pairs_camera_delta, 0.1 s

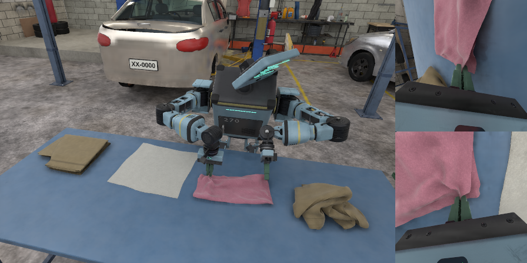R 55 196 1122, -2 86 51, -98 -12 16, 3. L 318 212 1105, -7 97 -22, 16 23 96, 2. Base. Camera 1588, 2 -86 -51

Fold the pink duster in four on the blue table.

R: position x=+1 y=-1 z=+7 rotation rx=+0.8 ry=+0.3 rz=-0.4 grip=-3 | L: position x=+1 y=+0 z=+7 rotation rx=-1.1 ry=-0.2 rz=+0.2 grip=+3
